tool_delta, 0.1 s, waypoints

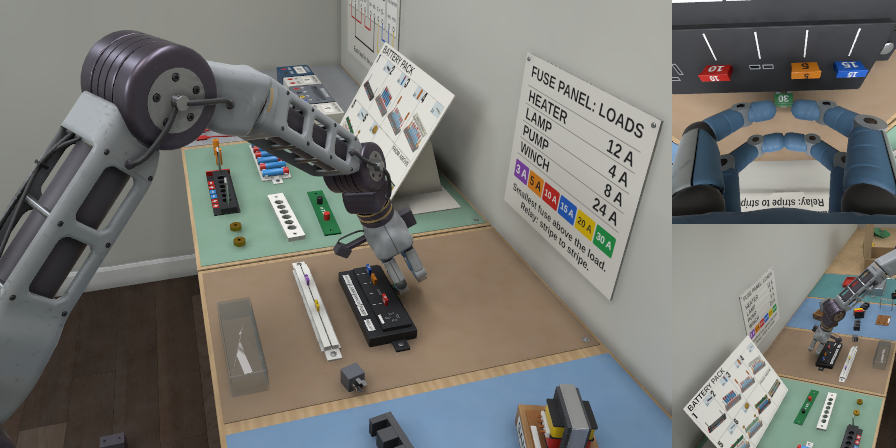R 124 645 876, 39 91 11, -26 -1 97, 13, tips 18 -14 131, 18 15 131, -18 6 131, -18 -7 131. Base. Camera 681, 0 52 85, 100 1 0

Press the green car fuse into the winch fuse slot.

R505499497500507500487t500503498i500496498m500497498r500503499 B500500499
